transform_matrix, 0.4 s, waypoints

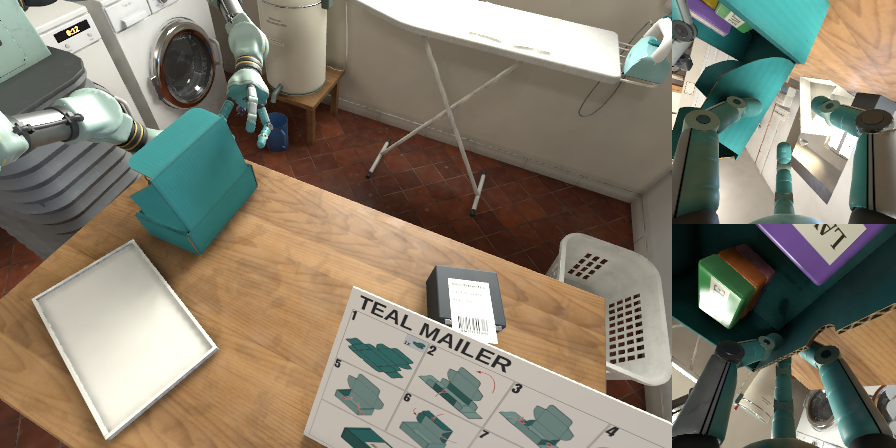R 458 73 870, 24 44 -86, -96 -2 -27, 0, tips 0 -10 146, 3 4 147, -6 3 146. L 593 133 972, 38 -85 -37, 45 52 -73, 61, tips 0 40 147, 30 -17 146, -35 -20 147. Base. Camera 962 -357 1466, -17 56 -81, 93 35 5
right matrix: 0.135 -0.961 0.240 0.458 -0.896 -0.016 0.444 0.073 -0.423 -0.275 -0.864 0.870; gripper: 0.000; thumb: 0.000 -0.010 0.146; index: 0.003 0.004 0.147; middle: -0.006 0.003 0.146
left matrix: -0.807 0.453 0.379 0.593 -0.108 0.517 -0.849 0.133 -0.581 -0.726 -0.368 0.972; gripper: 0.061; thumb: 0.000 0.040 0.147; index: 0.030 -0.017 0.146; middle: -0.035 -0.020 0.147
base: 0.000 0.000 0.000

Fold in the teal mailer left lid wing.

right matrix: 0.131 -0.961 0.241 0.459 -0.898 -0.012 0.440 0.074 -0.420 -0.275 -0.865 0.865; gripper: 0.034; thumb: 0.000 0.015 0.129; index: -0.027 -0.016 0.117; middle: 0.023 -0.013 0.120
left matrix: -0.837 0.366 0.407 0.608 -0.167 0.537 -0.827 0.111 -0.522 -0.760 -0.388 0.973; gripper: 0.068; thumb: 0.000 0.041 0.147; index: 0.040 -0.024 0.148; middle: -0.035 -0.020 0.146
